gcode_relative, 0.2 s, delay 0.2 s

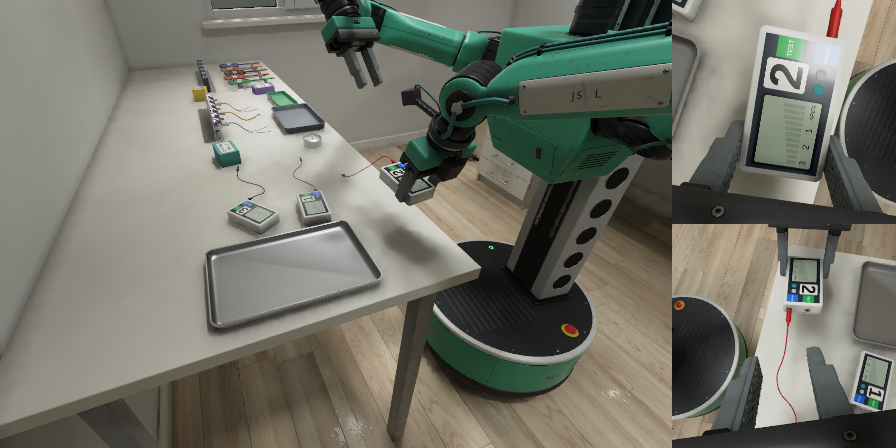R 542 -8 257, -23 59 -77, 88 46 9, 36. L 505 184 105, 10 -38 -92, -96 -26 0, 59. Camera 776 681 430, -18 -78 -59, -97 24 -2

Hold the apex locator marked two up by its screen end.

T1 G91 G1 X-8.7 Y24.5 Z-7.3 A2.2 B3.0 C-5.1 S36.0
T2 G91 G1 X2.4 Y0.5 Z17.3 A-6.0 B-1.4 C-0.9 S49.7
